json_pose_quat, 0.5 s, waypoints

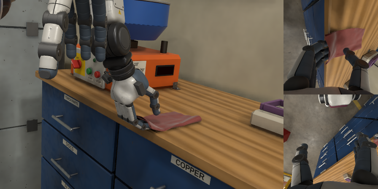R 419 -120 1120, 0 0 -100, 0 100 0, 126, tips 0 -75 145, 23 74 147, 0 74 147, -23 74 147. L 507 225 921, 37 36 -86, 61 60 52, 34, tips 0 45 148, 23 -7 145, 0 -6 146, -23 -6 146. Camera 539 -496 1178, -6 97 -26, 99 9 10
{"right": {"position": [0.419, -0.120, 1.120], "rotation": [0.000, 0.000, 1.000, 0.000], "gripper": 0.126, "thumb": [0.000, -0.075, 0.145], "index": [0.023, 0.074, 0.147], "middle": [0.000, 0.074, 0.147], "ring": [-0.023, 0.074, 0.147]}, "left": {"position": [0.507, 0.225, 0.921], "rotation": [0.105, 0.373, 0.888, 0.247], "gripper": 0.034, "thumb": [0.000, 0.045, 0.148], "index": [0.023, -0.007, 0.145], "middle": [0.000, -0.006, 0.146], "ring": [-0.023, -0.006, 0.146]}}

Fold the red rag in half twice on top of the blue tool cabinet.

{"left": {"gripper": 0.000, "thumb": [0.000, 0.003, 0.140], "index": [0.023, -0.006, 0.145], "middle": [0.000, -0.006, 0.145]}}
